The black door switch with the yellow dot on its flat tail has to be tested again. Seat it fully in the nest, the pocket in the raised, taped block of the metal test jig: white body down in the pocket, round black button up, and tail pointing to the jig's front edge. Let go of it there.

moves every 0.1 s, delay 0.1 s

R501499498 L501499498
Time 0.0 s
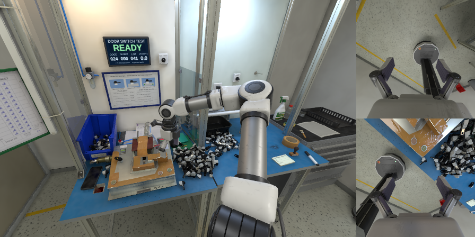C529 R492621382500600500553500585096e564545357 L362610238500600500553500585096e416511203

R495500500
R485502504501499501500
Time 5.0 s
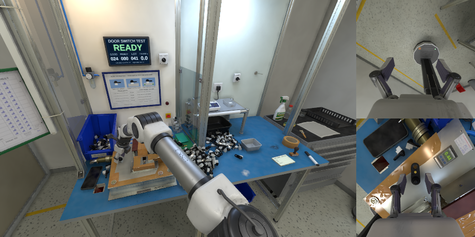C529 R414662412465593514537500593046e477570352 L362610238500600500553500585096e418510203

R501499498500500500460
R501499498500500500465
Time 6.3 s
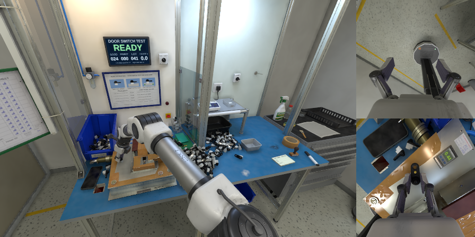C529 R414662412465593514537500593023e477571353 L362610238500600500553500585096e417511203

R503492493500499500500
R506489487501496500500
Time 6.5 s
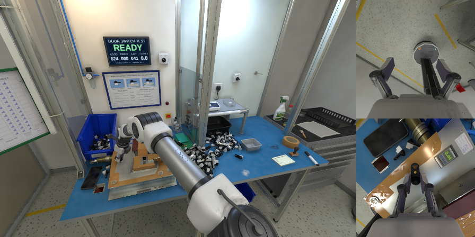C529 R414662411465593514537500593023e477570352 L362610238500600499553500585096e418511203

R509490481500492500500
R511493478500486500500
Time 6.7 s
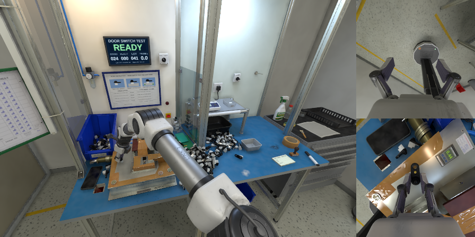C529 R415660409464592513534500594023e478566352 L362610238500600499553500585096e418510203

R512495478500480500500
R512499478500477499500
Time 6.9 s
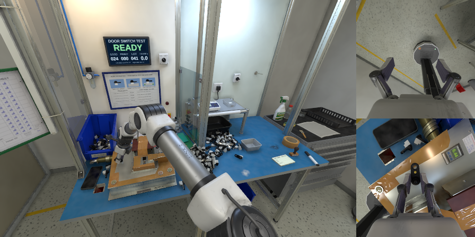C529 R417659405463592510524500597023e480562353 L362610238500600500553500585096e418511203

R511501477499477499500
R510504479499483500500
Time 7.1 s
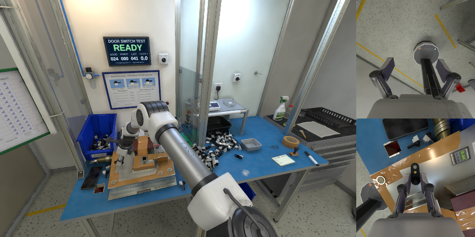C529 R419659401463593504508499600023e482559353 L362610238500600500553500585096e417511203

R509504482500490500500
R507505487500496500500
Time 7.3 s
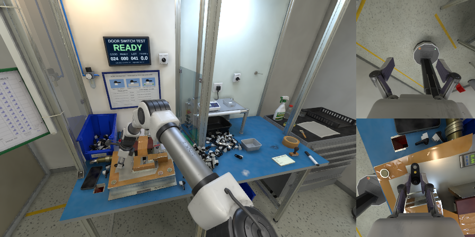C529 R421660397462593499497500600023e483558353 L362610238500600499553500585096e417511203

R504505491
R502504495
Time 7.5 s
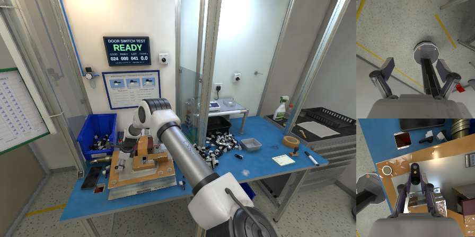C529 R422661395462593498495500600023e484557353 L362610238500600500553500585096e417511203

R501503497
hold
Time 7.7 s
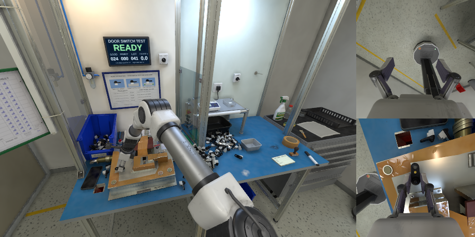C529 R422662394462593498495500600023e484557354 L362610238500600500553500585096e417511203

hold
R501501498500500500510
hold
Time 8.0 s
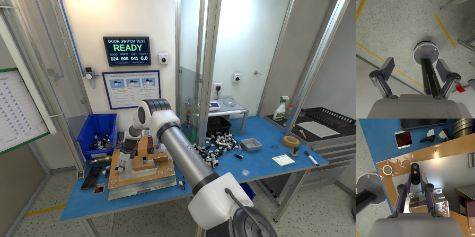C529 R422662394462593498495500600023e484558354 L362610238500600500553500585096e417511203

hold
hold
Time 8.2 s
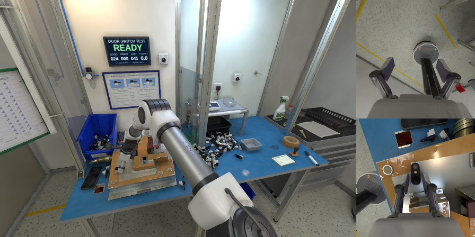C529 R423663394462593498495500600033e484558354 L362610238500600500553500585096e417511203

R501495499500501500513
R501490499500503499500
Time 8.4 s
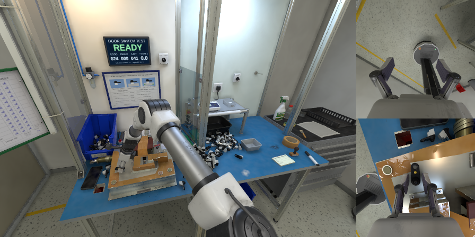C529 R423663394462593498495500600036e484558353 L362610238500600499553500585096e418511203

R500488499499509498533
R499490498497518496500
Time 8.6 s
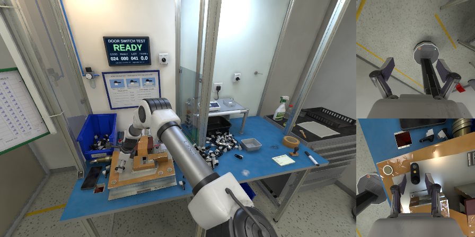C529 R423661394463593499498500600049e484557353 L362610238500600500553500585096e417511203

R500493498495525495500
R500494499495528494500
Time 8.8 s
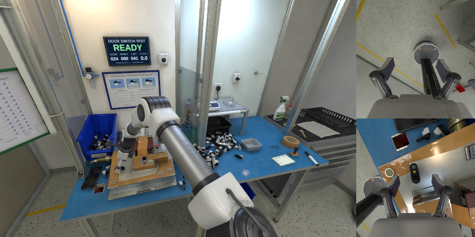C529 R422659394466594502512503599077e484555352 L362610238500600500553500585096e417511203

R500495499495528494500
R499495499495528495500
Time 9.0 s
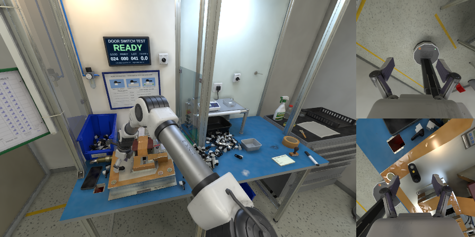C529 R422658394470595504531506595077e482554351 L362610238500600499553500585096e417511203

R500495498495528495500
R500495498495528494500
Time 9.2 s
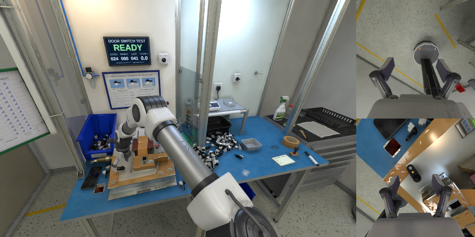C529 R422658394474596506549508587077e481554350 L362610238500600499553500585096e418511203

R500495499495527494500
R499496499495527494500
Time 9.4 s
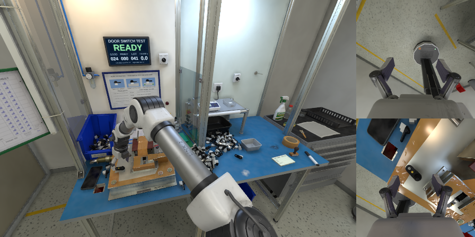C529 R422657394480598507565508576077e479553348 L362610238500600500553500585096e417511203

R499496499495528494500
R499496498495528494500
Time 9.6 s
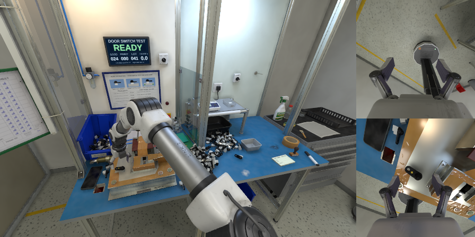C529 R422656394485599507578508562077e477554347 L362610238500600500553500585096e418511203

R498496498495528494500
R498497498495528495500
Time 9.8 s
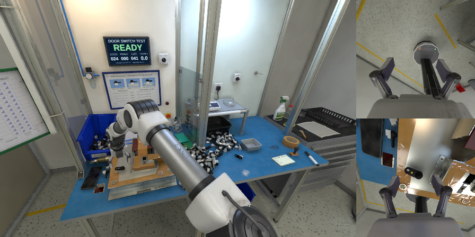C529 R421656394491599506589506545077e475556346 L362610238500600500553500585096e418511203

R498497498496526495500
R498497498497522496500
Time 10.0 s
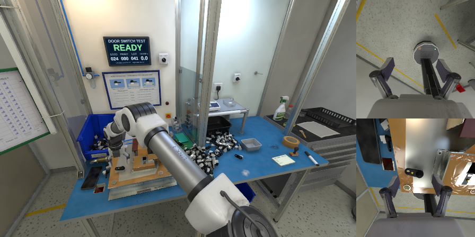C529 R421655394495600504596504527077e473558346 L362610238500600500553500585096e418511203

R498499498497516497500
R499500498498511498500
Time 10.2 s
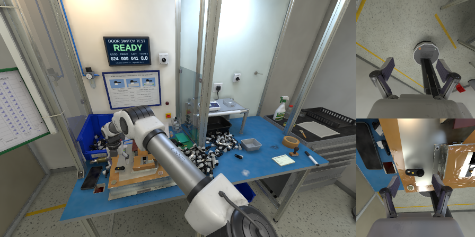C529 R420655394498600502599501513077e472561345 L362610238500600500553500585096e418511203

R500500498499506498500
hold
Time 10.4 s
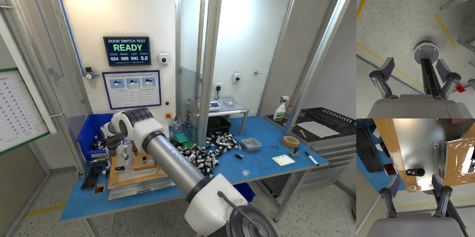C529 R420655394500600501600500506077e471563345 L362610238500600500553500585096e418510203

R501499498500501500500
hold
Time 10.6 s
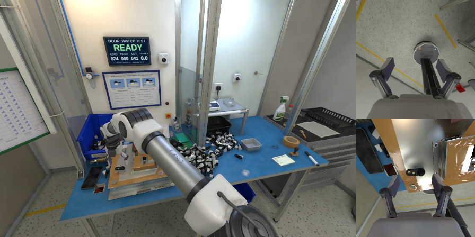C529 R420655394501600500600499505077e470563345 L362610238500600500553500585096e418510203

hold
hold
hold
